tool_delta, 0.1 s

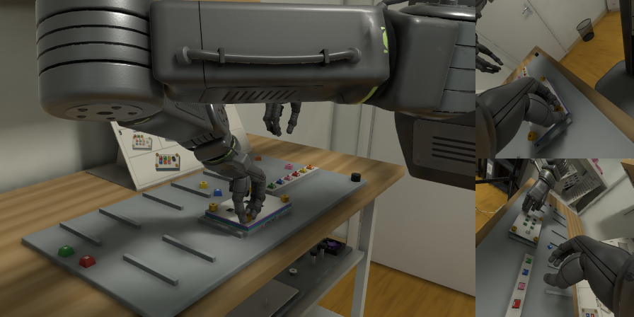R 105 222 930, 0 100 0, -85 0 -53, 21, tips 12 22 105, 20 56 105, 5 56 105, -8 34 56, -18 33 50. L 24 312 682, 0 100 0, -68 0 -74, 8, tips 15 -28 105, 16 -51 105, 4 -46 104, -8 -34 55, -18 -34 49. Base. Camera 361, 1 30 95, 100 -3 0

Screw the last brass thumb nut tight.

R500500500500500500499t500499500i500500500m500500500l500500500 L500500500500500500492t496490497i502507498m502501499r500500500l500500499 B500500500
